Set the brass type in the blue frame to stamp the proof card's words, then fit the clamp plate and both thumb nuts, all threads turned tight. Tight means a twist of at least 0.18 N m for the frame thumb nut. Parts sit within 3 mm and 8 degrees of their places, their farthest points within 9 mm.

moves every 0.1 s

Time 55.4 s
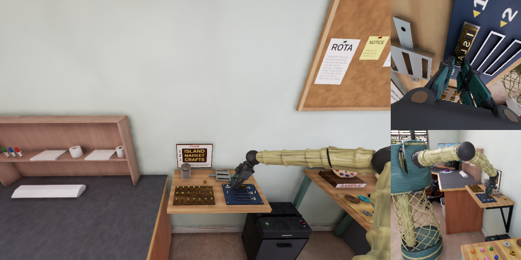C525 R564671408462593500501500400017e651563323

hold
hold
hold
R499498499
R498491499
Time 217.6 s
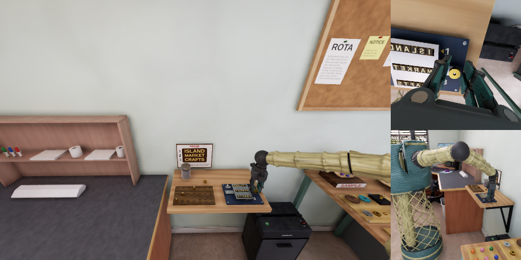C525 R595671401500600500600500495031e659563312

R496499499500458501500e499502502
R497499500500478500500e500499500
R498500500500494500500
R499499500
hold
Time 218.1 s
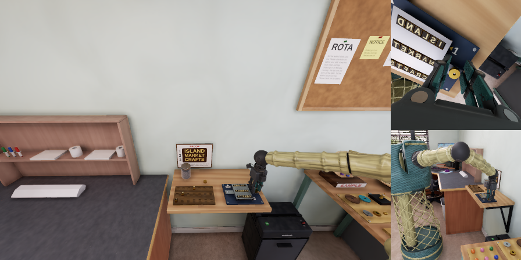C525 R594670401500600500597500524031e659563312

R500499499500503500469
R500500499500507500500
R501500500500518500500
R503499500500536500500
R504500499500548499500e503501496
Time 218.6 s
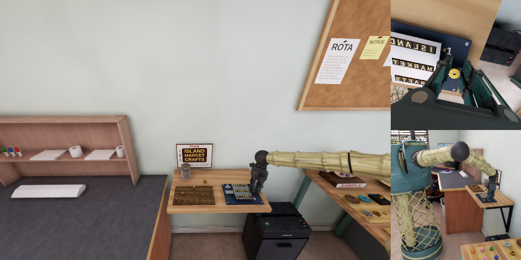C525 R595671401500600500599500485024e659563312

R505500498500551499500e503503496
R504500497500551499500e503502496
R504500496500550499500
R503500496500550499500
R502500495500551499500e502499496
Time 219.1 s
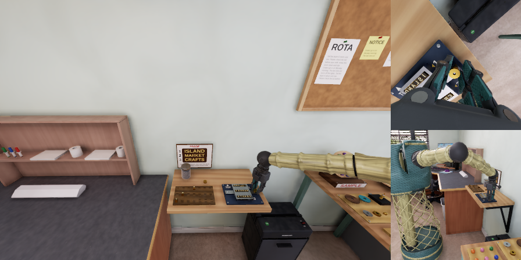C525 R597671399499600501544501410024e661564309

R501500495500551499500e502502497
R501500494499551499500e502502497
R500500494499550499500e502501497
R499500494499550499500e501499498
R498500495499550499500e499497501
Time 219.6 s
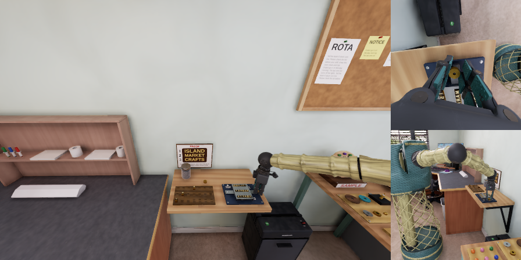C525 R597671397500600501452501412024e662565306

R497500495499549499500e499498501
R496500496499548499500e498498503
R496500496499548500500e499497501
R495500497499549500500e498495502
R495500498499550499500e497496504
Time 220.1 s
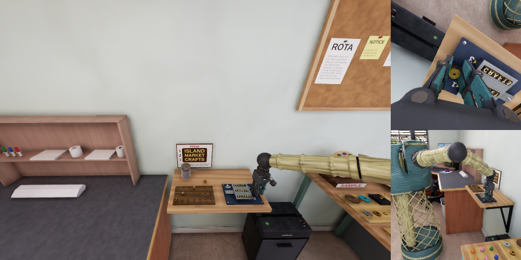C525 R595670395500600501401500486024e662564307

R495500499499548500500e498497503
R496500499499531500500
hold
R499500498499502500500
hold
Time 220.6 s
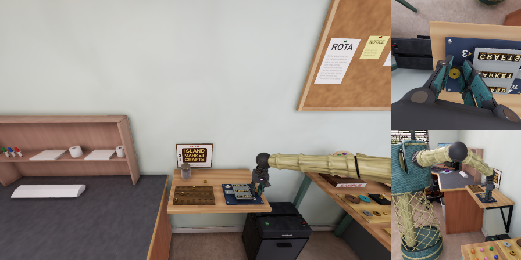C525 R594671395500600501403500523024e661563308

hold
R500500498499494500510
R501500499499487500506
R503500499500472500500
R504499500500457500500e503503496
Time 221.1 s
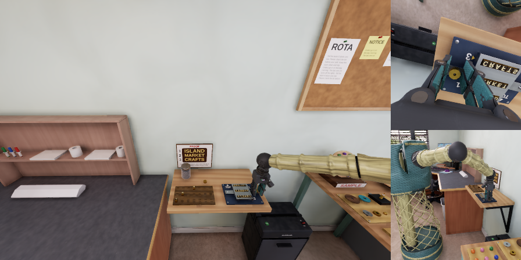C525 R595671395500600500400500492031e661563307

R504499501500451500500e502504498
R504499502500451500500e501503499
R503499502500451500500e501502499
R502500503500452500500
R502500504500452500500
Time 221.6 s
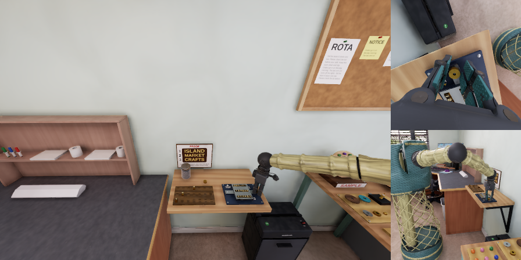C525 R597671397500600500446500416031e662564307

R502500504500451500500e499501502
R501499504500450500500e499502502
R500499504500450501500e498500503
R498498505500449501500e497500505
R497499505500449500500e497499505
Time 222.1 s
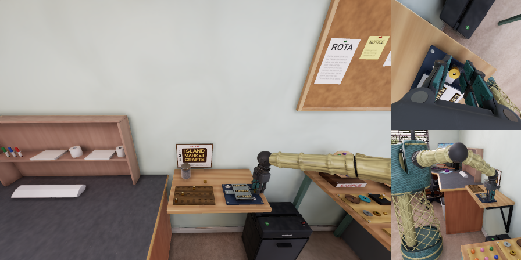C525 R597671399500600500537500407031e661564308

R497500504500450500500e496498506
R496499504500449500500e497500505
R495499503500450501500e498498503
R495500501500450501500e497498504
R495499501501448501500e498500503
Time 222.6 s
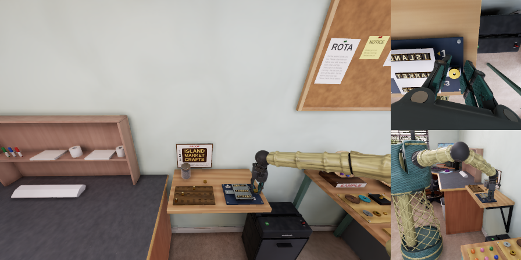C525 R595671401500600500597500477031e659563311

R494499500500448500500e499501502
R495499499500459500500e498500503
R497499500500481500500
hold
R500500499
